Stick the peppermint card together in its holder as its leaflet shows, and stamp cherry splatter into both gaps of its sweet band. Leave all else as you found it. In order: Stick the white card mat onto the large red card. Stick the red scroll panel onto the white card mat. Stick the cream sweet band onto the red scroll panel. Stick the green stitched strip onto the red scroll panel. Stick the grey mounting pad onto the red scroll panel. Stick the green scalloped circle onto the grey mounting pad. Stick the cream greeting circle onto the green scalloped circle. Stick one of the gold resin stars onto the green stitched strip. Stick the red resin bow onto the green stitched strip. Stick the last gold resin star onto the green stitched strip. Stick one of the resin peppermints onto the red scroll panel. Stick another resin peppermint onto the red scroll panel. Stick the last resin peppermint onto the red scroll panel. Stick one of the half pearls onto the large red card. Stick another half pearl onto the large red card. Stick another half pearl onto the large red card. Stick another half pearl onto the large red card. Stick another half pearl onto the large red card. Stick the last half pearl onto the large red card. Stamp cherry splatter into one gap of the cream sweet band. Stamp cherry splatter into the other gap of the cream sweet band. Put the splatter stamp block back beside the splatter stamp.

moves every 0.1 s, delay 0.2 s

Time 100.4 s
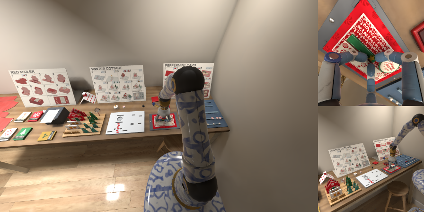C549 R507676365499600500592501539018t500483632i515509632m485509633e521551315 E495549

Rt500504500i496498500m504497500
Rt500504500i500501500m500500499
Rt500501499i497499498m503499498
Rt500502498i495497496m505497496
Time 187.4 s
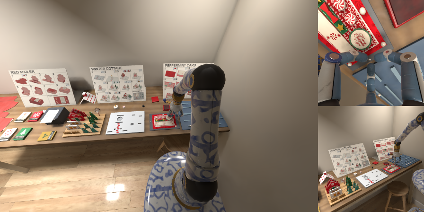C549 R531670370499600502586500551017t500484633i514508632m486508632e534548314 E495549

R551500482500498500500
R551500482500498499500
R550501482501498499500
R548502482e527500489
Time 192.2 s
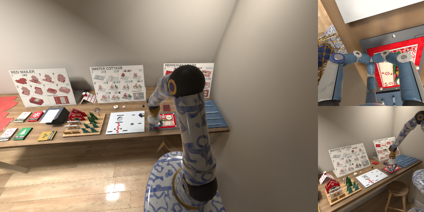C549 R491674349500600499563500578006t500490632i510506633m490506633e518546308 E495549

hold
hold
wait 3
R501500499
hold
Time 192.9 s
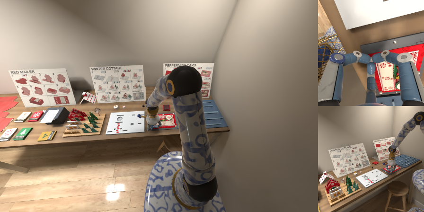C549 R489676349499600499562501578006t500490632i510506633m490506633e517547310 E495549

hold
hold
R501502500t500501499m504498497
R502505500500500499500
R501506500
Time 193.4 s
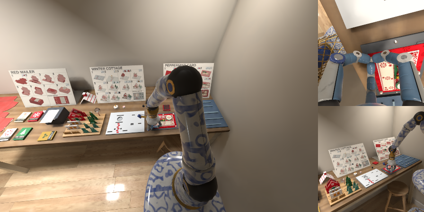C549 R489676349499600499562501578006t500490632i510506633m490506633e517547309 E495549

R500504500
R500502499
R500502499t500501500i497498498m503498498
R500501500i499499499m501499499
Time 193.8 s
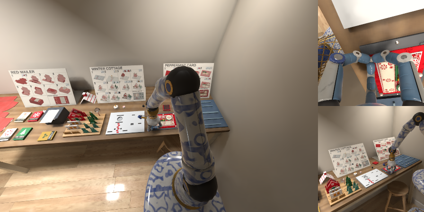C549 R490678349500600499562500578007t500490632i510505633m490506633e516548311 E495549

Rt500499500i501500500m499500500
Ri501501500m499501500
Rt500497500i502502500m498502500
Rt500496500i503502500m498502500
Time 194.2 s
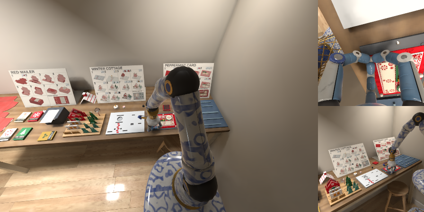C549 R490678349500600499562500578007t500489633i511505633m490505633e516549311 E495549

Rm498501500
Ri501501500
hold
R500497500
R500494500
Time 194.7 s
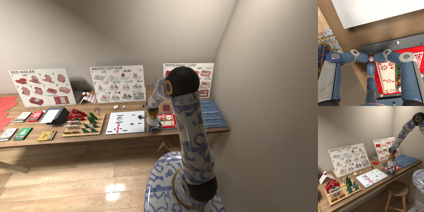C549 R490678349500600499562500578014t500485633i513507633m487507633e516548311 E495549

hold
R500498500
hold
hold
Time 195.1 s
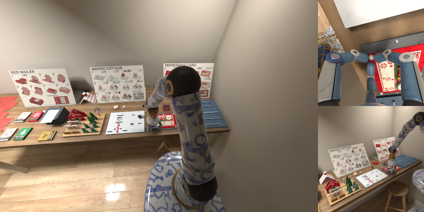C549 R490677349500600499562500578014t500485633i513507633m487507633e516548310 E495549

R500499500
R500497500t500503500i497499500m503499500
Rt500505500i495497500m504498500
Rt500505500m504498500
Rt500505500i495497500m504497500
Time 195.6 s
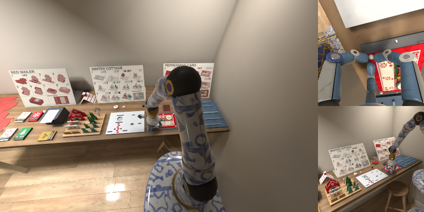C549 R490676349500600499562500578013t500486633i513507633m488507633e516547309 E495549

Rt500505500i495497500m504497500
Rt500505500i495497500m505497500
R500501500t500502499i497498498m503499498
R500503500t500503498i495497496m504498497
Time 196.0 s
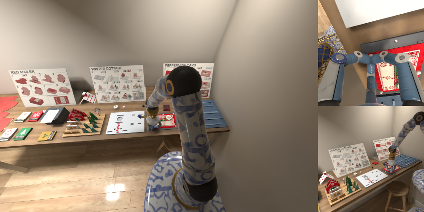C549 R490676349500600499562500578001t500492633i507504633m492504633e517547309 E495549

R500505500t500504497m505497496
R500505500m505497497
R500505500
hold
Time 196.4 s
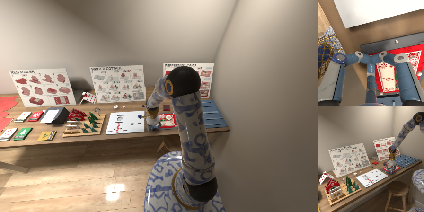C549 R490677349500600499562500578000t500493633i506504633m493504633e516548310 E495549

hold
R501499499t500510494i487492490m513492491
R501493499t500513491i483490486m517490486
R505486500500502500500t500507494i489493490m511493490
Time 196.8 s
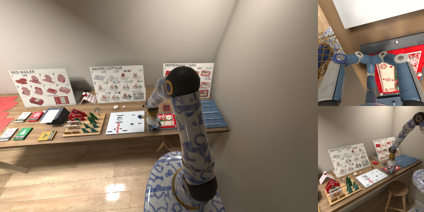C549 R490677349500600500562500578000t500493633i506504633m493504633e516548311 E495549

R512482501500503500500t500497498i501500496m500500496
R528485502500504500500t500490500i509504499m492504499
R543490502501505500500t500490501i509505500m492505500
R552495502501505500500m493504502
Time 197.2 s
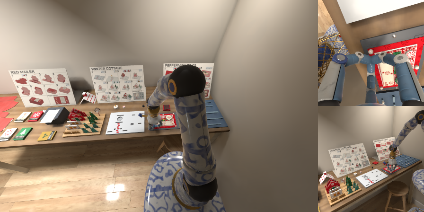C549 R492672349500600500564500577000t500493631i506504632m494503632e519545307 E495549

R555498503500505500500
R555500503500506500500
R555500503501506500500
R555500502501505499500
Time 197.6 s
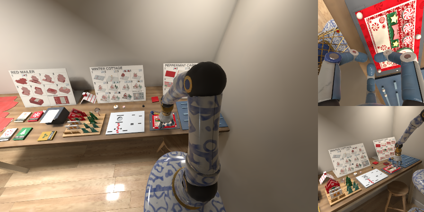C549 R513669350499600501570500572017t500483632i514508632m486508632e529541303 E495549

R555500503501505499500
R555500503501505500500
R555500503501505500500
R553502502501505499500e526504501
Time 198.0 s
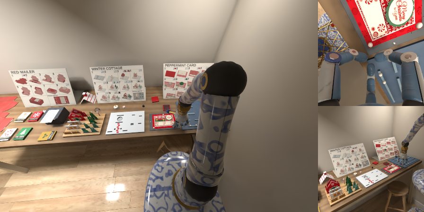C549 R537670351499600502575499566018t500483632i515508632m485508633e539541302 E495549

R548504502501505499500e524506502
R537505502501505499500
R525505501501504499500
R513503501
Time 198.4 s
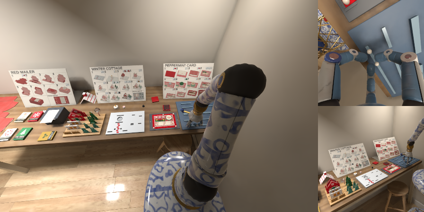C549 R560670352499600504580499560018t500483632i515508632m485508633e551542303 E495549

R504501500500501500500
hold
hold
hold
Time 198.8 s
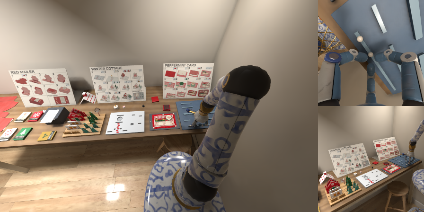C549 R567672353499600504582498557018t500483632i515508632m485508633e554544304 E495549

hold
R500504500
R501508499
R501509499501500500500
R500508500t500503500i498499500m502499500
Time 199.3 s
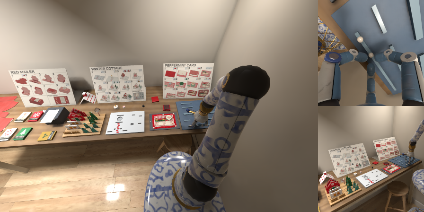C549 R567672353500600504582498557018t500483632i515508632m485508633e554544304 E495549

R500505500t500505500i496498500m504498500
R500503500t500505500i496498500m504498500
Rt500504500i496498500m504498500
Rt500504500i496497500m504497500
